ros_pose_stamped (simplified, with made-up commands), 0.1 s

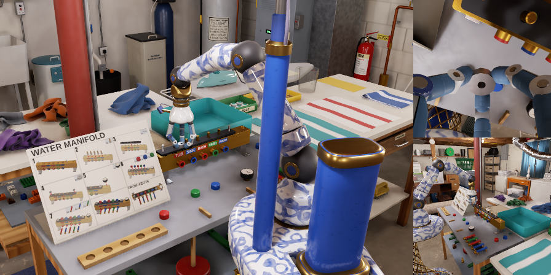R 489 262 172, -2 0 -100, 30 -95 -1, 23, tips 0 -20 147, 17 10 146, -16 10 146. Base. Camera -935 530 856, 88 -22 -41, -24 -97 2
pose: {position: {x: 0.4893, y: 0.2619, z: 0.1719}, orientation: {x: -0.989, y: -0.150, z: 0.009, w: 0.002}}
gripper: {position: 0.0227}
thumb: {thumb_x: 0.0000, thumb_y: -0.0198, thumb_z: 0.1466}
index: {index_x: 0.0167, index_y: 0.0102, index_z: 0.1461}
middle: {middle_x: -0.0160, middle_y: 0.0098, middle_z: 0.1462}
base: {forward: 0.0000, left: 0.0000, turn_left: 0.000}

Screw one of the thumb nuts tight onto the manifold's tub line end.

pose: {position: {x: 0.5278, y: 0.2890, z: 0.1766}, orientation: {x: -0.997, y: -0.081, z: 0.004, w: -0.001}}
gripper: {position: 0.0077}
thumb: {thumb_x: 0.0000, thumb_y: -0.0059, thumb_z: 0.1406}
index: {index_x: 0.0019, index_y: 0.0012, index_z: 0.1383}
middle: {middle_x: -0.0009, middle_y: -0.0010, middle_z: 0.1372}
base: {forward: 0.0001, left: 0.0000, turn_left: 0.000}
